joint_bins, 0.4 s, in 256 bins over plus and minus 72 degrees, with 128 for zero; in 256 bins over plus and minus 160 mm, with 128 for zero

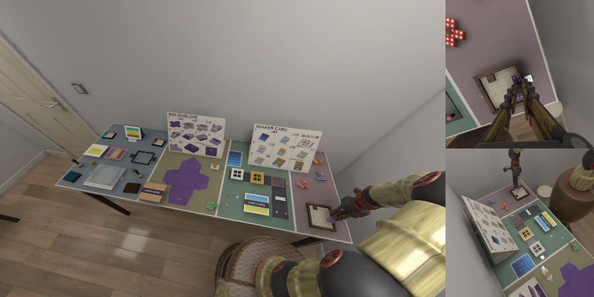R joints 47 8 50 90 0 31 152, 372 -363 67, 0 0 -100, -32 -95 0, 12. Torso joints 300. Base. Camera 50 200 926, 61 11 -78, 18 -98 0

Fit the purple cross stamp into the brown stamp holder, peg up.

128 127 129 129 129 127 128 1 128 128 128 128
